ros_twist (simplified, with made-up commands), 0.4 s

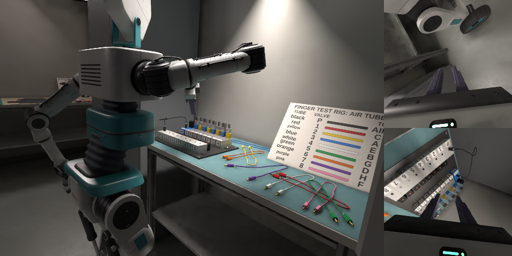R 451 3 1058, 59 38 -71, 47 56 68, 50. L 63 372 513, 49 -19 -85, -77 36 -52, 30. Base. Camera -382 -810 1207, 70 68 -21, 71 -71 5

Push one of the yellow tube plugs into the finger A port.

right_twist: {linear: {x: 0.010, y: -0.017, z: 0.001}, angular: {x: 0.06, y: 0.06, z: -0.08}}
right_gripper: {position: 0.050}
left_twist: {linear: {x: 0.000, y: 0.000, z: 0.000}, angular: {x: 0.00, y: 0.00, z: 0.00}}
left_gripper: {position: 0.030}
cmd_vel: {linear: {x: 0.000, y: 0.000}, angular: {z: 0.000}}
